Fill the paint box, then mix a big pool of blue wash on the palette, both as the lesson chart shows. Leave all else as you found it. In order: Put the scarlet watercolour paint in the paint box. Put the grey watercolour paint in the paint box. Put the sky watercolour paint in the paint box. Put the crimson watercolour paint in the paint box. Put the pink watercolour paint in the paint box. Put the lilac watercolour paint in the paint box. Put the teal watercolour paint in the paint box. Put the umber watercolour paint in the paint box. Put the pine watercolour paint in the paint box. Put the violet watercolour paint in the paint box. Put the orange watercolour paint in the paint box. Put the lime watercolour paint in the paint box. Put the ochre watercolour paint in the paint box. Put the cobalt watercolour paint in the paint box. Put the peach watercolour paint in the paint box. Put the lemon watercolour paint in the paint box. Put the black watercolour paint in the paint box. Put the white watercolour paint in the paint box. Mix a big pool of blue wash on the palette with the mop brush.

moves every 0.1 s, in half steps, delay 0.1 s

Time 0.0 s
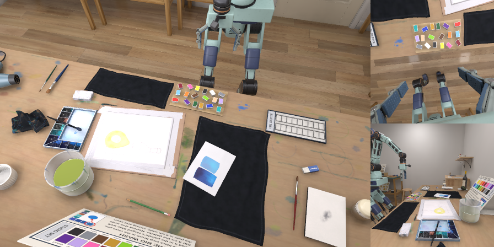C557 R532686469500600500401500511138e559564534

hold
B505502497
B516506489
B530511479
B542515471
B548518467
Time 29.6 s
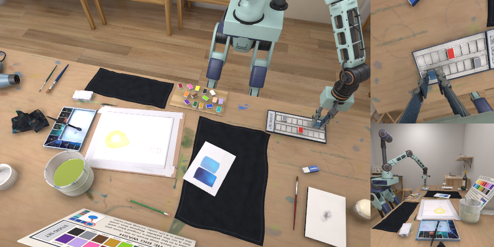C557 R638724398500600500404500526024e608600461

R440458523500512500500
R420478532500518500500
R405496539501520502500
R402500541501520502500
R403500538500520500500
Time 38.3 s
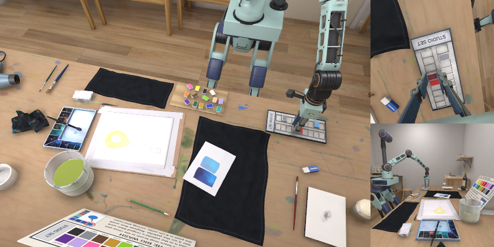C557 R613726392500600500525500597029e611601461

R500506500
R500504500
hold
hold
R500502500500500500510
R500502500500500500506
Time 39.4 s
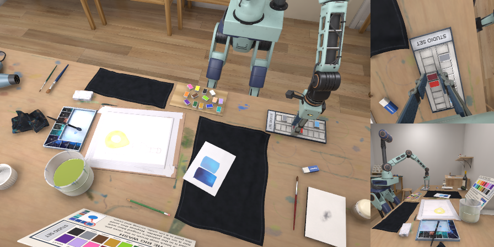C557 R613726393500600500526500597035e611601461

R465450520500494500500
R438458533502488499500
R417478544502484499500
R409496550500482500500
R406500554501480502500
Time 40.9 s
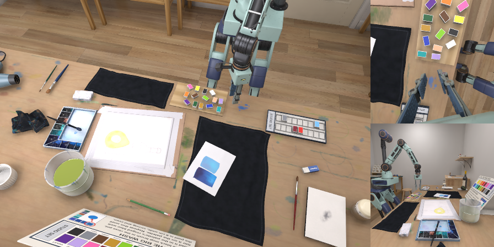C557 R547717429500600499482500598035e572576475

R405500552500480500500
R407500551501480502500
R407500551501482502500
R405500552500482500500
R409502550500482500500
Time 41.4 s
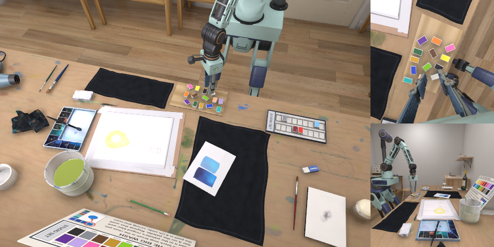C557 R521717443500600500464500593035e556575480

R420506545501482502500
R440514532501486502500
R462524522
R482522509
hold
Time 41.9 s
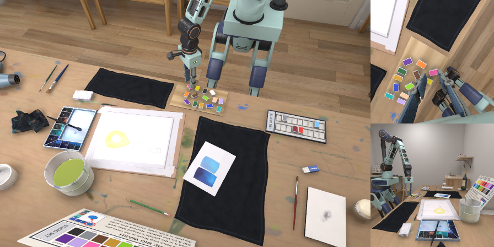C557 R503719453501600500452500588035e543578483

R500502500
hold
hold
R500508500500500500503
R499518498
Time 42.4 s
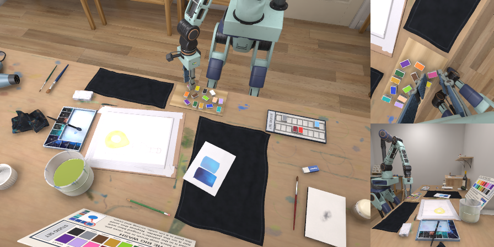C557 R501721454500600500452500588035e542579482

R499522498
R500520500
R500516500
R500510500
R500504500
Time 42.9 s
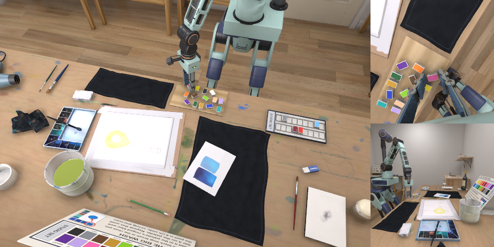C557 R501727454500600500452500588038e539582480

R500502500
R500502500500500500481
R500500500
hold
hold
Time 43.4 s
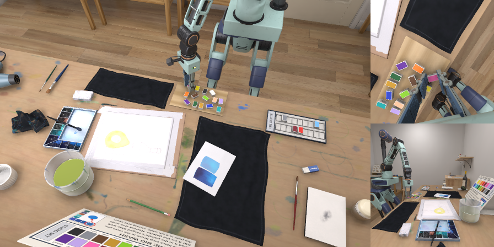C557 R501727453500600500452500588029e539582480

R500498500
R500484500
R504468498500502500500
R523454488500504500500
R546452475500508500500
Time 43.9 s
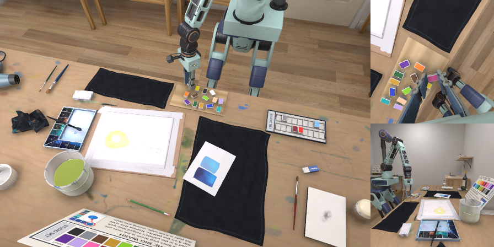C557 R502722453500600500453500588029e541580481

R568468461501514502500
R581490452502518499500
R590500448502520499500
R590500448500520500500
R592500447500518500500
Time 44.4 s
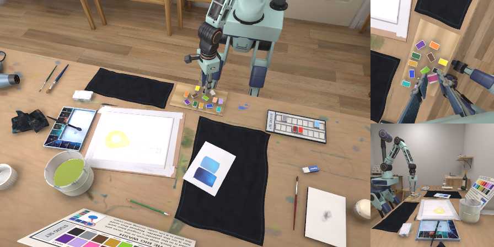C557 R523716441499600501467499594029e556575480

R590500448499518498500
R592500447499520498500
R593500449499520498500
R593500449499518498500
R590500448500518500500
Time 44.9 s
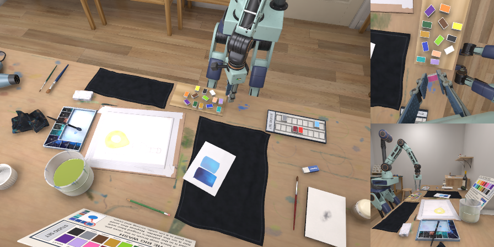C557 R548716427500600501485499599029e572577475

R590500448500520500500
R591500450499518498500
R588500449499518498500
R588500449500518500500
R589502450500518500500
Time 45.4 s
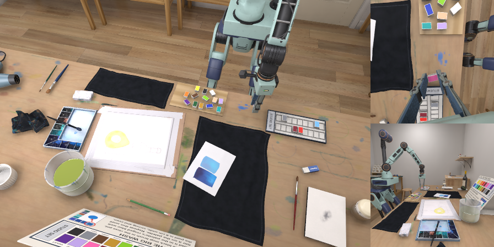C557 R573716413500600501503499600029e587581470

R592500447497520499500
R590500448497520499500
R587502450499518498500
R577510457499516498500
R562520464500514500500
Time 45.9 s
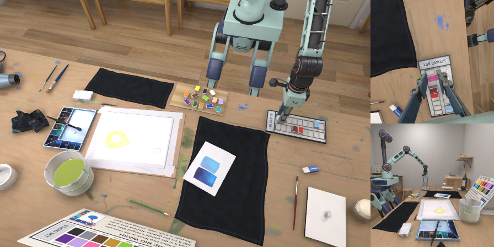C557 R596717400500600501519499598029e602590466

R540528477
R519530488499502498500
R505518497
hold
hold
